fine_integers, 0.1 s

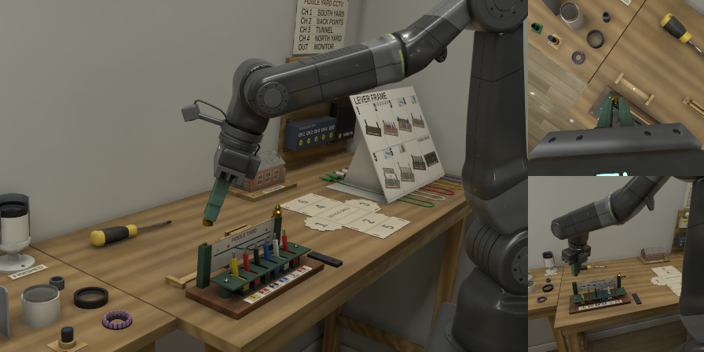R 530 230 145, 25 12 -96, 46 -89 1, 11. Base. Camera 104 1080 486, 36 -89 -28, -92 -39 8
52980,23026,14513,-29652,-7240,-4251,1052,0,0,0

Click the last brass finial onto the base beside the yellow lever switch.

52692,24461,13243,-29536,-7432,-4215,0,-2,14,1
